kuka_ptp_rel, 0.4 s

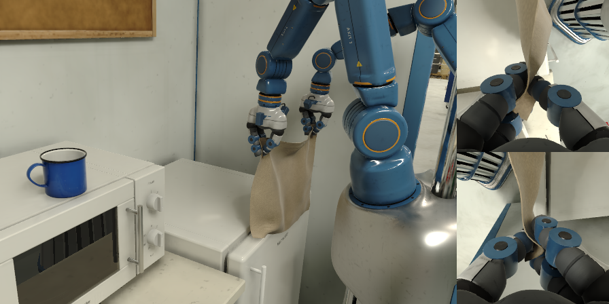R joints -29 45 9 94 -28 54 18, 439 99 1104, 4 4 -100, 80 60 6, 0, tips 0 -5 116, 17 8 119, -20 2 117. L joints 72 -8 44 140 -22 36 26, 266 331 1103, 3 3 -100, -80 -60 -4, 0, tips 0 4 115, 18 -8 120, -18 -6 118. Torso joints 286. Camera -715 722 1426, 91 -27 -31, -27 -96 5

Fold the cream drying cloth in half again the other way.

R: PTP_REL {A1 -0.30, A2 7.07, A3 -1.21, A4 -7.09, A5 -1.51, A6 -4.01, A7 0.64}
L: PTP_REL {A1 1.11, A2 12.20, A3 2.05, A4 -4.80, A5 -21.48, A6 -2.84, A7 17.06}
L: GRIP(0.3)
